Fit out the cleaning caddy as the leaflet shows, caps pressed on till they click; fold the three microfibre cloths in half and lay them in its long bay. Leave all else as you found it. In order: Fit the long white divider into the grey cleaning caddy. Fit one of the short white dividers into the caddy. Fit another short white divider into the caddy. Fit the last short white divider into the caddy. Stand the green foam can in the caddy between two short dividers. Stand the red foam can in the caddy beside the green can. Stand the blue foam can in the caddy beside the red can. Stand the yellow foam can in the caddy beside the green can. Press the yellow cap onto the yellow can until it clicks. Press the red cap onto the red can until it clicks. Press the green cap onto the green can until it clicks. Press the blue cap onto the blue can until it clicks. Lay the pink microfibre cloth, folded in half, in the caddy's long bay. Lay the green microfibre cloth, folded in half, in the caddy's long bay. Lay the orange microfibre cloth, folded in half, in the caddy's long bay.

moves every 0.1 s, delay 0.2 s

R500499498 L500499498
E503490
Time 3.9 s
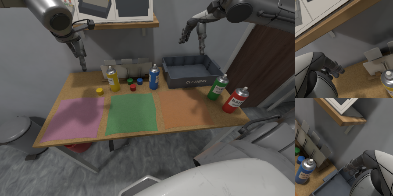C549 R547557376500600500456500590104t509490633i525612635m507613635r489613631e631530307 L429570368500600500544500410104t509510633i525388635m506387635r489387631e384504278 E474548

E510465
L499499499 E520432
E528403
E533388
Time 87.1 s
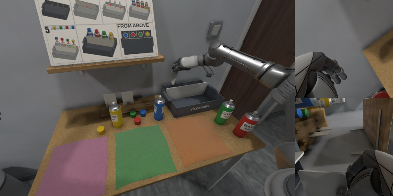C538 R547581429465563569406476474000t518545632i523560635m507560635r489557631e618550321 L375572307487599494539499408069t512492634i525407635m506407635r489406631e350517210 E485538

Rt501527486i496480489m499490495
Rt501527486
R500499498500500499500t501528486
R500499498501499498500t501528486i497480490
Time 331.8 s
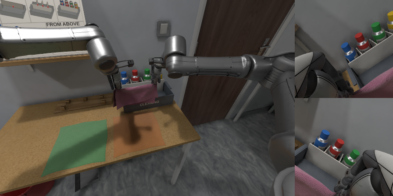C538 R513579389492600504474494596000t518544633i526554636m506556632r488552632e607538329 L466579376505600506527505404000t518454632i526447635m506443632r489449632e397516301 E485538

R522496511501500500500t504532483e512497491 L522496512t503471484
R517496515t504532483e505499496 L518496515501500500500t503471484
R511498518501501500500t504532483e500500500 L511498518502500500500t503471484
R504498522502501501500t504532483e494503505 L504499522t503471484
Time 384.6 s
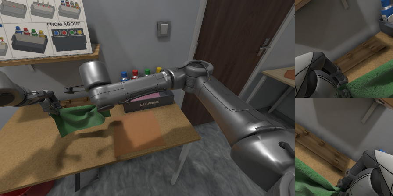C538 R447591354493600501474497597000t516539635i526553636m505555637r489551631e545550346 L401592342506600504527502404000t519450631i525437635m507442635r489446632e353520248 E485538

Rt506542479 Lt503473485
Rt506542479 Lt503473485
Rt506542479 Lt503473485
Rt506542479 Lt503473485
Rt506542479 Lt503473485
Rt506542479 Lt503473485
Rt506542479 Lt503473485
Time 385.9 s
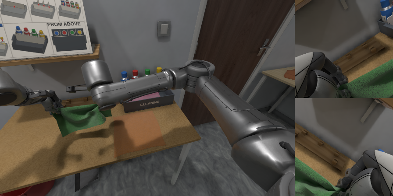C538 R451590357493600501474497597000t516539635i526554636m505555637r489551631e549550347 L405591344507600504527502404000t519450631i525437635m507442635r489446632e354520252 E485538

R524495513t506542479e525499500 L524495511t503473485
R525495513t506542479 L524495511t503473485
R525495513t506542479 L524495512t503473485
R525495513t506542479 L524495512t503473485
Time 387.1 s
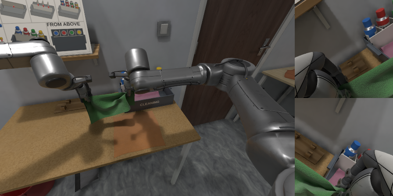C538 R479585373492600503474495596000t516539635i526554636m505555637r489551631e580548343 L433586359506600505527503404000t519450631i525437635m507442635r489446632e371517280 E485538

R524496512t506542479 L523496510501500500500t503473485
R524496512501500500500t506542479 L523496511t503473485
R524497512t506542479 L523497512501500500500t503473485
R524498512501500501500t506542479 L523497511t503473485
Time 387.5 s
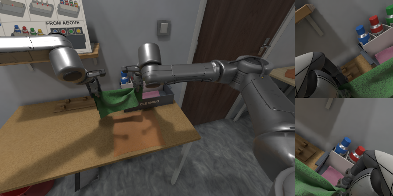C538 R489583378492600503474495596000t516539635i526553636m505555637r489551631e590545339 L444584364506600506527504404000t519450631i525437635m507442635r489446632e379516288 E485538

R525498512t506542479 L523497511502500500500t503473485
R525498512501500500500t506542479 L523497511t503473485
R524497512502500500500t506542479 L522497511501500501500t503473485e522498517
R524497512t506542479 L522497511501500501500t503473485
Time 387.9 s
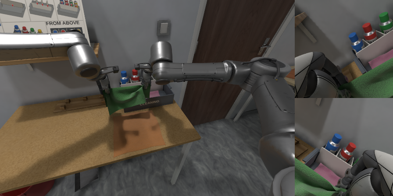C538 R500583384491600504474494596000t516539635i526553636m505555637r489551631e599545335 L454583370506600507527506404000t519450631i525437635m507442635r489446632e387516295 E485538

R524497512t506542479 L522497510502500500500t503473485
R524498512501501500500t506542479 L522497510t503473485
R523498512t506542479 L521496511502500500500t503473485
R524497512501500500500t506542479 L521497511t503473485
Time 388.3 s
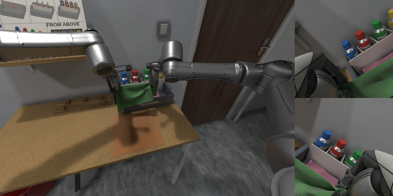C538 R510583389491599506474492596000t516539635i526553636m505555637r489551631e606545330 L464583375505600509527507404000t519450631i525437635m507442635r489446632e397516301 E485538

R523497512502500501500t506542479 L521497512t503473485
R519499514t506542479e509498493 L518498513502499500500t503473485
R514500518502500500500t506542479 L513499515503499501500t503473485
R506501521503500500500t506542479 L506500519504500501500t503473485
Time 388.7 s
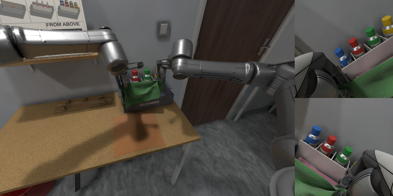C538 R520582395490599508475490596000t516539635i526553636m505555637r489551631e612544326 L474582381505599510527508404000t519450631i525437635m507442635r489446632e406517306 E485538

R501503523503500501500t506542479 L501501523505500501500t503473485
R499504525503500501500t506542479 L498503524505500501500t503473485
R499504525504501501500t506542479 L497503524505500501500t503473485
R499504525504501501500t506542479 L497503524505500501500t503473485
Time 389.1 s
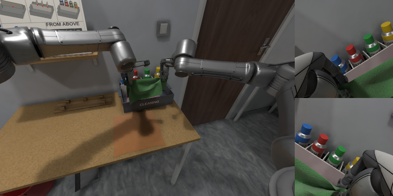C538 R522583405490599511474487596000t516539635i526553636m505555637r489551631e610546328 L477582390503599515527514405000t519450631i525437635m507442635r489446632e413519309 E485538

R498506523504501501500t506542479 L497504523506499501500t503473485
R497511521506500501500t506542479 L496508521507499501500t503473485
R496515518507500502500t506542479 L495512518508499502500t503473485
R495518516507501502500t506542479 L494516516509500502500t503473485
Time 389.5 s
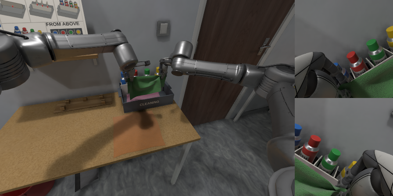C538 R522586416489598516476482595000t516539635i526553636m505555637r489551631e606550330 L477584401501598522528521406000t519450631i525437635m507442635r489446632e417523311 E485538

R495520515507501502500t506542479 L494518515510500502500t503473485
R494520515508501502500t506542479e492521503 L493519515510499503500t503473485m499513494
R495519514508500502500t506542479e491522503 L493518515509499503500t503473485
R495518512507500502500t506542479e491523502 L494515513508499502500t503473485
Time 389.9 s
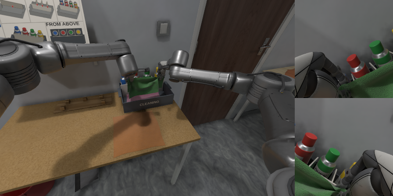C538 R520595425486595527477470593000t517539635i526553636m505555637r489551631e603558331 L475593411497593535527535410000t519451631i525437635m507442635r489446632e420528313 E485538

R496514510506501502500t506542479 L494512511507499502500t503473485i497520491
R496511507504500501500t506542479 L495510508506500502500t503473485
R498507505503500501500t506542479 L496505505504500501500t503473485
Rt506542479 L497502501t503473485
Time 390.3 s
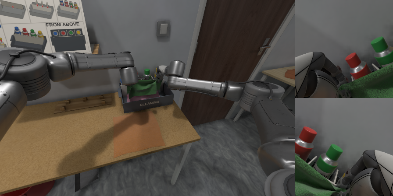C538 R519602430484593534478463590000t517539635i526554636m505555637r489551631e601566332 L473599416494590543527543414000t519451631i524438635m508443635r489446632e423533314 E485538

Rt506542479 Lt503473485
Rt506542479 Lt503473485
R499499499t506542479 Lt503473485
Rt506542479 Lt503473485
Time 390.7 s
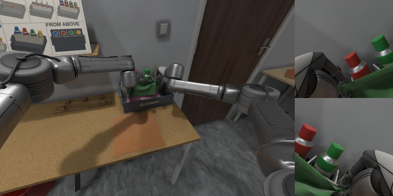C538 R519603431483592535478462590000t517539635i526554636m505555637r489551631e600568332 L473600417494589546526545415000t519451631i524438635m508443635r489446632e424534315 E485538

R499499499t506542479 Lt503473485
Rt506542479 Lt503473485
Rt506542479 Lt503473485
Rt506542479 Lt503473485
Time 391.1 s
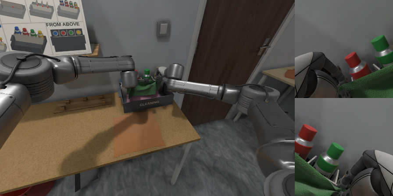C538 R518603431483592535478462590000t517539635i526554636m505555637r489551631e600568332 L473600417494589546526545415000t519451631i524438635m508443635r489446632e424534315 E485538

Rt506542479 Lt503473485
Rt506542479 Lt503473485
Rt506542479 Lt503473485
R500500499t506542479 L498500499t503473485
R499501499t506542479 L498502499501500500500t503473485
R499503500t506542479 L498504500t503473485
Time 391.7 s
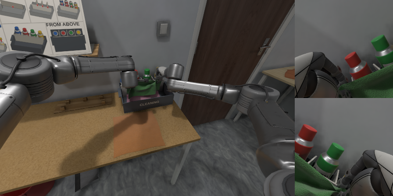C538 R518603431483592535478462590000t517539635i526554636m505555637r489551631e600568332 L473600417494589546526545415000t519451631i524438635m508443635r489446632e424534315 E485538

R499504500t506542479 L497505501501499500500t503473485
R499506500t506542479 L498506500t503473485
R499507500501500500500t506542479 L499507498500500500500t503473485
R499506499t506542479 L499507496498500499500t503473485
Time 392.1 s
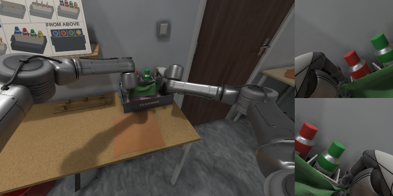C538 R518605431483592535478462590000t517539635i526554636m505555637r489551631e600569332 L473602418494588547527546416000t519451631i524438635m508443635r489446632e425536315 E485538

R500505497499500499500t506542479 L500507494497500499500t503473485
R501505495498500499500t506542479 L500506493497501499500t503473485
R501505494498500499500t506542479 L500505493497501499500t503473485
R501505493497500499500t506542479 L500505493496500499500t503473485
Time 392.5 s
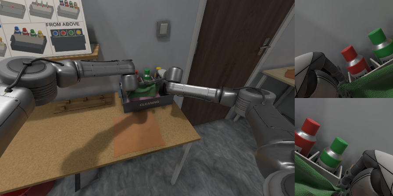C538 R518608431484592535478462590000t517539635i526553636m505555637r489551631e599571331 L473606417495590544527543414000t519451631i524438635m508443635r489446632e424538315 E485538

R501504493497500499500t506542479 L501506493496500499500t503473485
R501504494497500499500t506542479 L501505493496500499500t503473485
R501504494496499499500t506542479 L501505493496500498500t503473485
R501503494496499499500t506542479 L500504493496500498500t503473485
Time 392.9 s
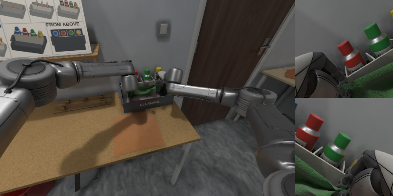C538 R519611429485594531478466592000t517539635i526553636m505555637r489551631e600570331 L474609414496592539527538412000t519451631i524438635m508443635r489446632e424538315 E485538

R501503494497500499500t506542479 L500503494496501499500t503473485
R501502494497500499500t506542479 L500502495496501499500t503473485
R501502494496500499500t506542479 L500503495496500499500t503473485
R501502495496500499500t506542479 L500503494496500499500t503473485
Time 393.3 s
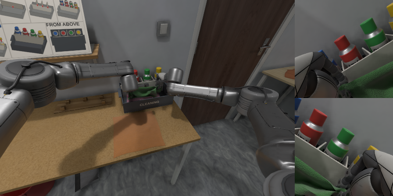C538 R519613426486596526477472593000t517539635i526553636m505555637r489551631e601569331 L474611412498594533527532409000t519451631i524438635m508443635r489446632e423539315 E485538

R501502495497500499500t506542479 L500503495496500499500t503473485
R501502495497499499500t506542479 L500502495496500498500t503473485
R501502495497499499500t506542479 L500503495496501498500t503473485
R500501495497500499500t506542479 L500502495497501499500t503473485
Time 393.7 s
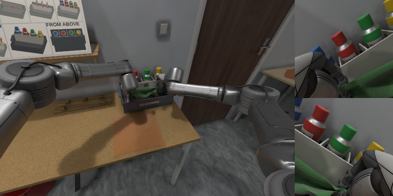C538 R520615424487597521476477594000t517539635i526553636m505555637r489551631e601568331 L475613410499596527528526407000t519451631i524438635m508443635r489446632e422540315 E485538

R500501496497500499500t506542479 L500502496497500499500t503473485
R500500497498500499500t506542479 L500501496497500499500t503473485
R500500497499500499500t506542479 L500501497t503473485
Rt506542479 L499500498t503473485
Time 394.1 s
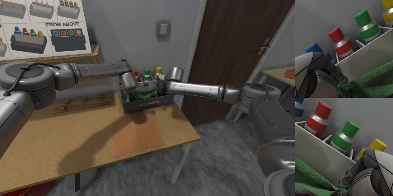C538 R520616423489598516476482595000t517539635i526553636m505555637r489551631e601566332 L476615408502598521527520406000t519451631i524438635m508443635r489446632e422541315 E485538

R500499498t506542479 Lt503473485
Rt506542479 Lt503473485
Rt506542479 Lt503473485
Rt506542479 Lt503473485
Rt506542479 Lt503473485
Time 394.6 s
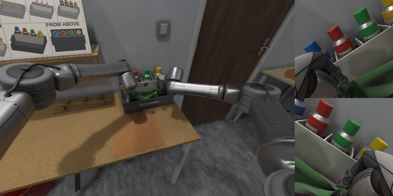C538 R521616422489598516475482595000t517539635i526553636m505555637r489551631e601566332 L475615408502598521527520406000t519451631i524438635m508443635r489446632e422541315 E485538

R500499498499500500500t506542479 L499499498499500500500t503473485
R500500497498500500500t506542479 L500500497498500500500t503473485
R500501496498500499500t506542479 L500502495497500499500t503473485
R501502495497500499500t506542479 L500503495497500498500t503473485
R501502495496499499500t506542479 L500503495496500498500t503473485
R501503494495499499500t506542479 L500503494495500499500t503473485
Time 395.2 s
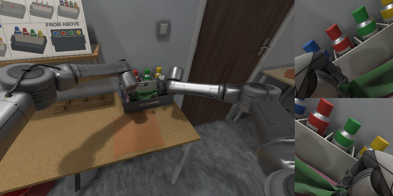C538 R521617421490599513475485596000t517539635i526553636m505555637r489551631e601566332 L476616407502598517527516405000t519451631i524438635m508443635r489446632e421542315 E485538

R501503494495500498500t506542479e496494503 L501504493495501499500t503473485
R501503494496500498500t506542479e496494503 L501505493495501498500t503473485
R501503494496500499500t506542479 L500505494495500498500t503473485
R501504494495500499500t506542479 L500504494495500498500t503473485
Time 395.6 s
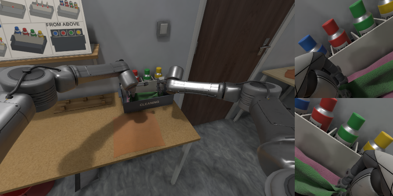C538 R521619419491599506474492596000t517539635i526553636m505555637r489551631e600563333 L477618404504599510527509404000t519451631i524438635m508443635r489446632e421544315 E485538

R501504494495500498500t506542479 L501505494495501498500t503473485
R501504494496499498500t506542479 L500505495495501499500t503473485
R501503495496499499500t506542479 L500505495495500499500t503473485
R501502496496500499500t506542479 L500504495496500499500t503473485
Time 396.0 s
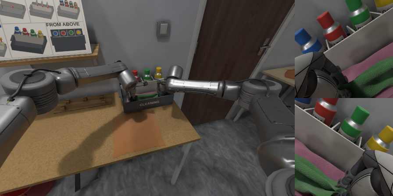C538 R522622416493600499474499597000t517539635i526553636m505555637r489551631e600562333 L477621402507600502526500403000t519450631i524437635m508443635r489446632e421546315 E485538

R500501496t506542479 L500503496497500499500t503473485
R500501497498500499500t506542479 L499501498498500499500t503473485
R500501498t506542479 L500500498t503473485
Rt506542479 Lt503473485
